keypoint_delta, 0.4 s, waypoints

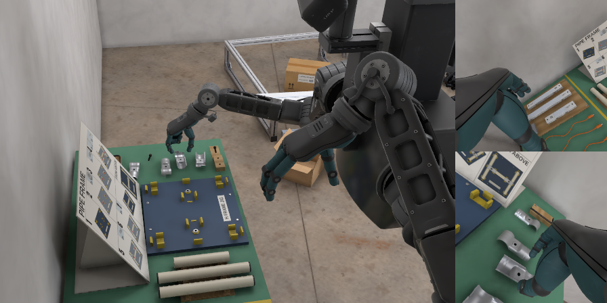R -140 1036 1475, 0 100 1, -98 0 -18, 28, tips 15 16 124, 16 74 125, 6 44 73, -10 40 66. L 137 552 696, 0 100 0, 99 0 17, 96, tips 15 12 123, 21 -106 124, 4 -106 125, -13 -107 122. Base. Camera 1848, 1 58 82, 100 -2 0

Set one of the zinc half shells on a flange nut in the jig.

R500515501495499500504499502t500502500i499501500m500500500r500500501 L500500500 B500500500
